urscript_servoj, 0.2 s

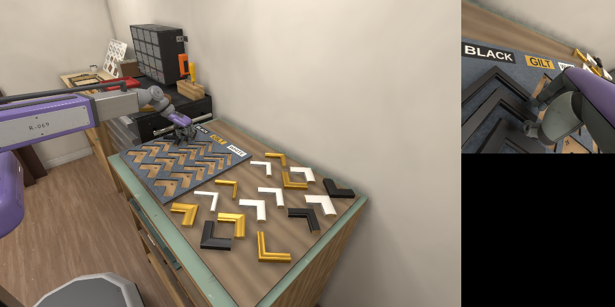R joints -19 83 143 -34 -66 67, 728 147 52, -1 -1 -100, 78 -62 0, 25, tips 16 25 123, 20 63 122, 4 66 125, -8 31 79, -18 32 71. Torso joints 693. Base. Camera 327 -711 590, 51 65 -57, 79 -61 1
servoj([-0.3375, 1.4443, 0.143, -0.5950, -1.1486, 1.1746])
rq_move(187)
set_thumb([0.016, 0.025, 0.123])
set_index([0.020, 0.063, 0.122])
set_middle([0.004, 0.066, 0.125])
set_ring([-0.008, 0.031, 0.079])
set_little([-0.018, 0.032, 0.071])
set_torso([0.693])
set_base([0.000, 0.000, 0.0000])

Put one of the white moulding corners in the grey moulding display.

servoj([-0.3379, 1.4538, 0.142, -0.5926, -1.1578, 1.1683])
rq_move(191)
set_thumb([0.015, 0.028, 0.122])
set_index([0.022, 0.064, 0.122])
set_middle([0.005, 0.067, 0.123])
set_ring([-0.008, 0.031, 0.078])
set_base([0.000, 0.000, -0.0001])
